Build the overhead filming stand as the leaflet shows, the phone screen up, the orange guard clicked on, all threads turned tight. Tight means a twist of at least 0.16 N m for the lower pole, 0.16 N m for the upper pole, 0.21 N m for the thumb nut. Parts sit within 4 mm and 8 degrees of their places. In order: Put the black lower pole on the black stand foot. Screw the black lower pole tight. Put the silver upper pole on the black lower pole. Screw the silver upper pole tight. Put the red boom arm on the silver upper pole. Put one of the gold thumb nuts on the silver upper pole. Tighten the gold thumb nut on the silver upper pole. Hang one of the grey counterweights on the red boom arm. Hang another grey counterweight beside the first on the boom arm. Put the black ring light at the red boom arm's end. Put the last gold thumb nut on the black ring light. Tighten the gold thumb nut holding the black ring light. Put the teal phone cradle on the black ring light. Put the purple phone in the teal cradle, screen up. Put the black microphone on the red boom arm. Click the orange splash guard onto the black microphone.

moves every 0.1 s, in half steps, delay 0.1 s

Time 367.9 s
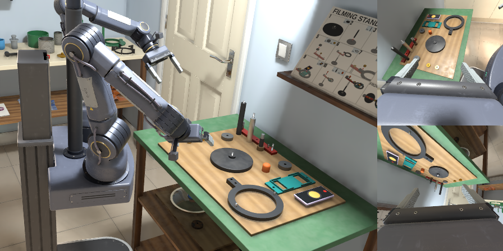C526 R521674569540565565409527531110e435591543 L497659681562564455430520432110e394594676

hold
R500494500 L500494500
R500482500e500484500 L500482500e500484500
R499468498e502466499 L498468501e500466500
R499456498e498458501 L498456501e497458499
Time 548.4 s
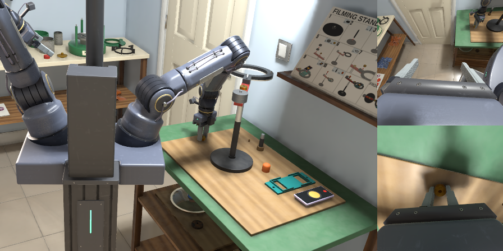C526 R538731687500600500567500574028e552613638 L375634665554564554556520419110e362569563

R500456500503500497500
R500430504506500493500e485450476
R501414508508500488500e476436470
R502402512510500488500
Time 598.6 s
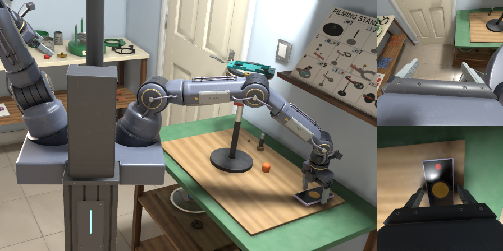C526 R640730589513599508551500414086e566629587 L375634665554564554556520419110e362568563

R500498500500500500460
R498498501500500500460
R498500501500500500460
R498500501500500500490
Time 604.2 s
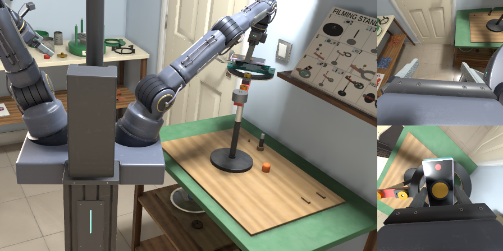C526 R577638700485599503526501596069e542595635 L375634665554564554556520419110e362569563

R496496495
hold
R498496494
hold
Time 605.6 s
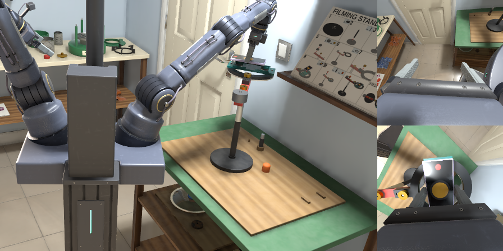C526 R578639699487599505526498596069e542594633 L375634665554564554556520419110e362569563

R518502491508498493500
R517502494508500493500
R513504495507500495500
R507504495503500497500
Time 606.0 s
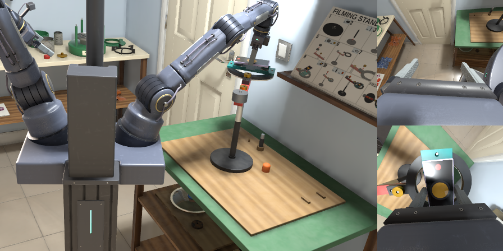C526 R582640698491599510525493596069e542592629 L375634665554564554556520419110e362569563

R501506497
R497506499
R497506497
R496502495
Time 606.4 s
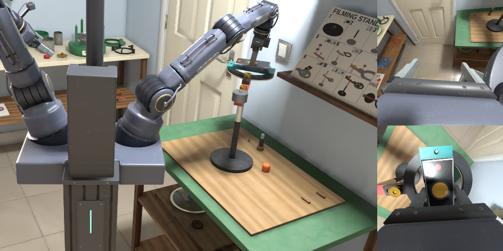C526 R582642699491599510525492596069e542592629 L375634665554564554556520419110e362569563

R493498494
R493496494
R493496494
R494498496497500503500
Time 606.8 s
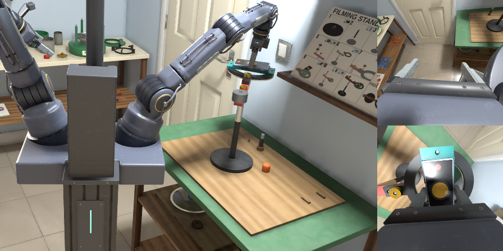C526 R581643698492599510526492596069e542591627 L375634665554564554556520419110e362569563

R496502495492498507500
R499504496491498510500
R499504496493500509500
R499504498495500504500
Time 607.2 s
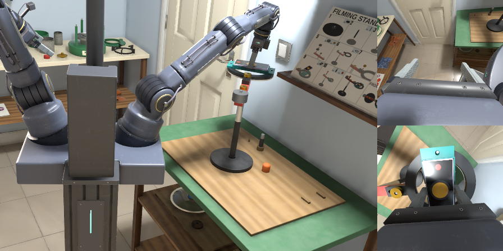C526 R581644698485599505526499597069e544596632 L375634665554564554556520419110e362569563

R501502497
R499500498
R499498498
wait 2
R499498498500500500512
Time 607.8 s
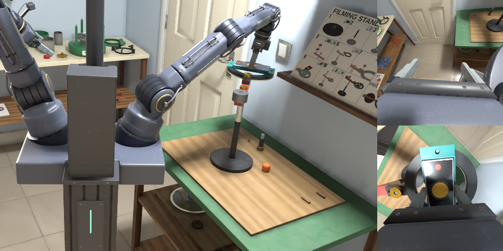C526 R581645698485599504526500597069e544597633 L375634665554564554556520419110e362569563

hold
hold
hold
hold
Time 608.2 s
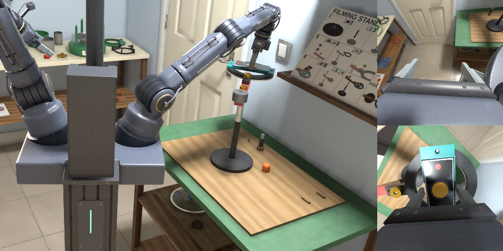C526 R581645698485599504526501597081e544597634 L375634665554564554556520419110e362569563

R497498497
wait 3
R498468494
R493440486
R470436466
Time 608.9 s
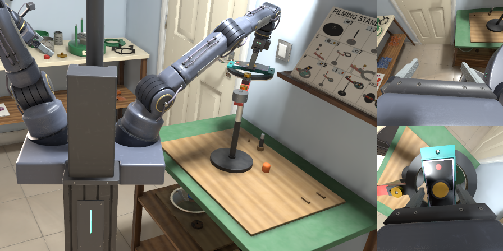C526 R581640698485599504526500597081e543596634 L375634665554564554556520419110e362569563

R446444445
R431456429
R424470428
R433484439
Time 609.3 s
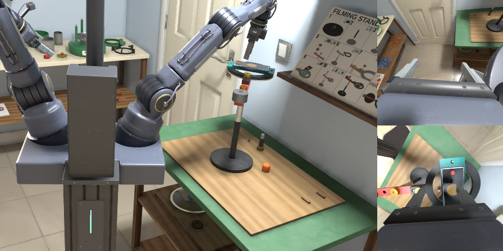C526 R570630686486599504526500597081e533580617 L375634665554564554556520419110e362569563

R445490450
R467494469
hold
hold
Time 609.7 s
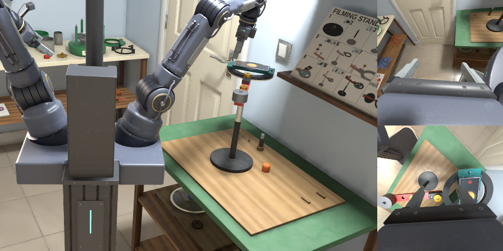C526 R560628677485599504526500597081e525573610 L375634665554564554556520419110e362569563

hold
hold
hold
B497499500
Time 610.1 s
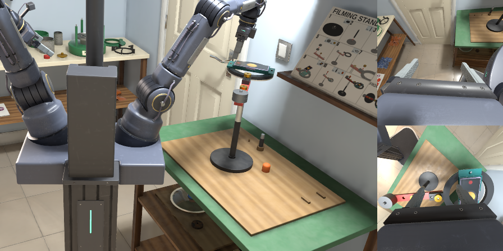C526 R560628677485599504526500597081e525573610 L375634665554564554556520419110e362569563

B488495500
B475489500
B463484500
B454481500
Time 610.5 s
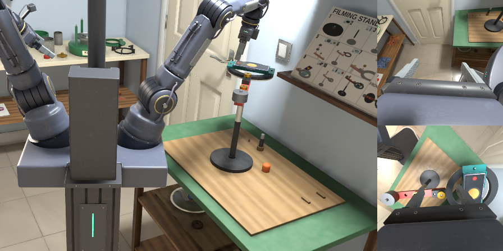C526 R565628668485599503526501597081e530573601 L380635656555564554556520419110e367569553

B449479501
B444476501
B444476500
B448478500
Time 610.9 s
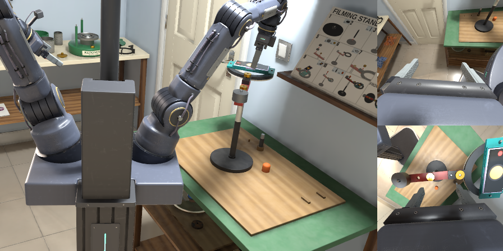C526 R579628645485599504526500597081e544573579 L394634633554564554556520420110e380569531

B456482500
B464485500
B475489500
B488495500
